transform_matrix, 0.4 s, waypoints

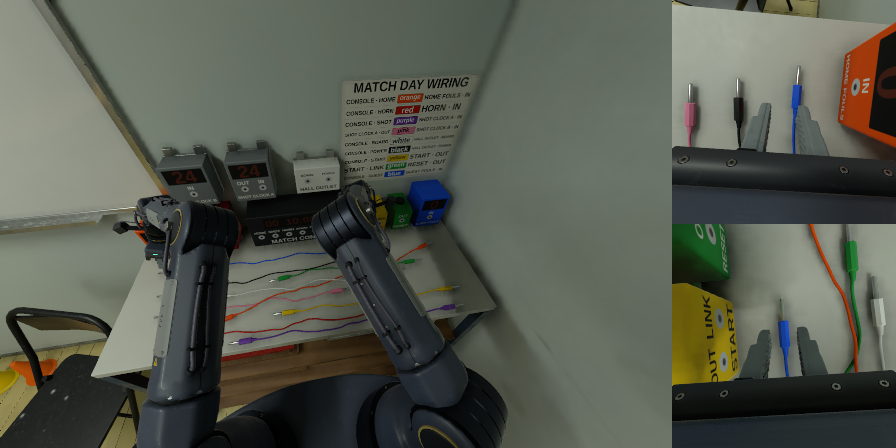R 597 -256 66, 0 -41 -91, -100 0 0, 27. L 574 449 98, 0 38 -93, 100 -1 0, 26. Base. Camera 54 -12 726, 68 -11 -72, -16 -99 0
right matrix: 0.006 -1.000 0.000 0.597 -0.910 -0.005 -0.415 -0.256 0.415 0.002 -0.910 0.066; gripper: 0.027
left matrix: 0.007 1.000 -0.002 0.574 0.926 -0.006 0.377 0.449 0.377 -0.004 -0.926 0.098; gripper: 0.026
base: 0.000 0.000 0.000

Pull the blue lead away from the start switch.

right matrix: 0.005 -1.000 0.004 0.597 -0.909 -0.006 -0.417 -0.256 0.417 -0.001 -0.909 0.065
left matrix: 0.003 1.000 0.006 0.595 0.905 -0.005 0.426 0.462 0.426 0.005 -0.905 0.065
